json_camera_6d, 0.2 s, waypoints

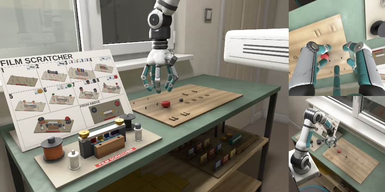R 62 -35 855, 2 96 29, -87 -12 48, 62, tips 0 -39 147, 37 -12 147, 23 31 147, -23 31 147, -37 -12 147. Base. Camera 1103, -2 -96 -29
{"arm": {"position": [0.062, -0.035, 0.855], "rotation": [-0.491, 0.263, -0.830, -0.871, -0.124, 0.476], "gripper": 0.062, "thumb": [0.000, -0.039, 0.147], "index": [0.037, -0.012, 0.147], "middle": [0.023, 0.031, 0.147], "ring": [-0.023, 0.031, 0.147], "little": [-0.037, -0.012, 0.147]}, "base": [0.000, 0.000, 0.000]}

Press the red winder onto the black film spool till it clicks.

{"arm": {"position": [0.082, -0.021, 0.913], "rotation": [-0.614, 0.250, -0.748, -0.788, -0.159, 0.594], "gripper": 0.062, "thumb": [0.000, -0.039, 0.147], "index": [0.037, -0.012, 0.147], "middle": [0.023, 0.031, 0.146], "ring": [-0.023, 0.031, 0.147], "little": [-0.037, -0.012, 0.147]}, "base": [0.000, 0.000, 0.000]}
